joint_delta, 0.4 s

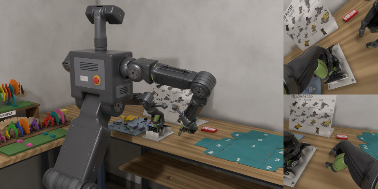R joints 10 86 -66 118 -64 -19 173, 344 -293 42, 20 56 -80, 98 -14 14, 17, tips 15 24 124, 15 69 125, 6 44 75, -10 40 66, -22 39 60. L joints 44 -9 -91 95 7 -105 95, 326 -149 41, 1 0 -100, -100 -6 -1, 0, tips 17 -42 104, 22 -51 107, 7 -44 68, -10 -41 61, -22 -40 55. Torso joints 457. Base. Camera -1182 -1092 664, 80 56 -23, 57 -82 0

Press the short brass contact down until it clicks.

R500501500501502499498500t500500500i500500501m500500500r500499499l501500500 L506511508537509471489500t500505502i497495499m500500502r500500502l500500502 B500500500
